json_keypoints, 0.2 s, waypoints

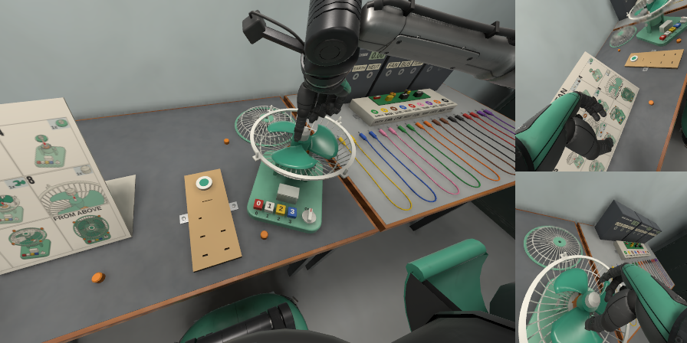R 434 -235 207, 0 0 -100, 68 -73 0, 52, tips 15 5 126, 20 92 127, 5 51 106, -10 40 66, -21 39 60. L 302 390 245, 0 0 -100, -83 55 0, 39, tips 15 -20 124, 24 -74 125, 6 -74 125, -10 -40 66, -21 -39 59. Base. Camera 154 -26 445, 59 -23 -77, -30 -95 5
{"right": {"points": [434.7, -235.0, 327.4, 410.0, -208.4, 207.5, 458.8, -260.9, 207.3], "thumb": [14.7, 4.9, 126.0], "index": [20.2, 92.1, 127.1], "middle": [4.8, 51.0, 105.9], "ring": [-9.9, 39.8, 66.4], "little": [-21.1, 38.8, 60.0]}, "left": {"points": [302.1, 389.9, 365.1, 277.5, 406.1, 245.1, 326.7, 373.4, 245.2], "thumb": [14.7, -19.9, 124.4], "index": [23.9, -73.8, 125.4], "middle": [6.1, -74.2, 124.8], "ring": [-9.9, -40.2, 65.9], "little": [-21.4, -39.3, 59.5]}, "base": [0.0, 0.0, 0.000]}

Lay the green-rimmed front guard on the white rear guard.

{"right": {"points": [435.0, -235.1, 327.2, 403.4, -201.1, 207.3, 466.0, -268.6, 207.0], "thumb": [15.7, -12.4, 123.0], "index": [15.3, 105.8, 123.4], "middle": [6.0, 44.6, 77.8], "ring": [-10.0, 39.9, 66.4], "little": [-21.2, 39.2, 59.6]}, "left": {"points": [302.1, 389.9, 365.1, 277.6, 406.0, 245.1, 326.7, 373.4, 245.2], "thumb": [14.8, -19.7, 124.4], "index": [23.8, -74.0, 125.3], "middle": [6.1, -74.3, 124.8], "ring": [-9.9, -40.2, 66.0], "little": [-21.0, -39.5, 58.8]}, "base": [0.0, -0.2, 0.000]}
